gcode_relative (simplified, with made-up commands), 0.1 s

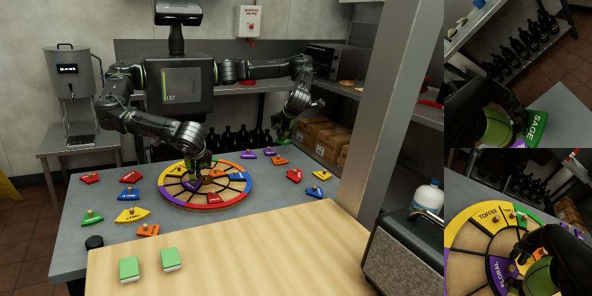R 473 -49 46, -4 2 -100, -91 42 4, 25, tips 15 26 124, 24 67 125, 6 65 125, -10 42 58, -22 40 53. L 315 370 73, -6 1 -100, 99 -11 -6, 3, tips 15 -36 124, 23 -54 126, 6 -55 126, -10 -41 57, -22 -41 52. Base. Camera 1225 -246 522, -84 32 -43, 34 94 3

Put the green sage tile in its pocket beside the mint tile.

T1 G91 G1 X0.9 Y-0.8 Z8.0 A0.0 B0.0 C0.0 S27.9
T2 G91 G1 X1.7 Y-17.3 Z-0.2 A-0.2 B0.1 C6.8 S0.0
